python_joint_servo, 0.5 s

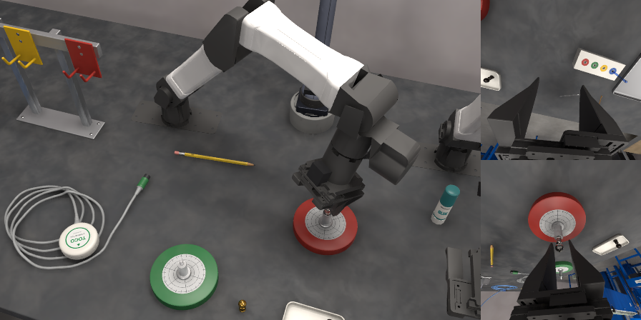R joints 61 40 60 86 109 108, 282 68 76, 24 -24 -94, 71 70 0, 28. L joints 0 26 75 80 88 0, 397 294 111, -3 -3 -100, 0 100 -3, 75. Camera 814 34 827, -62 -15 -77, -22 97 -2
right.servo_j([1.068, 0.700, 1.040, 1.505, 1.910, 1.880])
right.gripper.move(0.028)
left.servo_j([0.001, 0.452, 1.312, 1.405, 1.540, 0.003])
left.gripper.move(0.075)

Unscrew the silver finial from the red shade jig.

right.servo_j([1.070, 0.700, 1.055, 1.495, 1.910, 1.882])
right.gripper.move(0.024)
